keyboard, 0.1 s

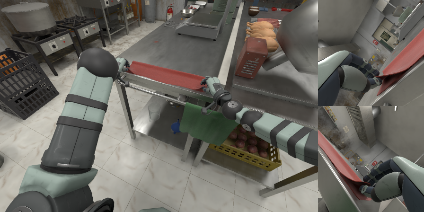R 210 412 519, -16 64 75, -14 -77 62, 7, tips 13 28 104, 17 49 105, 3 48 105, -11 48 103. L -175 411 678, 19 68 71, -18 74 -65, 3, tips 13 -32 105, 18 -48 105, 3 -48 105, -11 -48 103. Camera 1298, 0 73 68, 100 0 0

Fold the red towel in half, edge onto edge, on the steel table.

R> r1 s1 z10 thumb 0 1 0 index 0 -2 0 ring 0 2 -1 L> s1 z15 index 0 1 0 middle 0 2 0
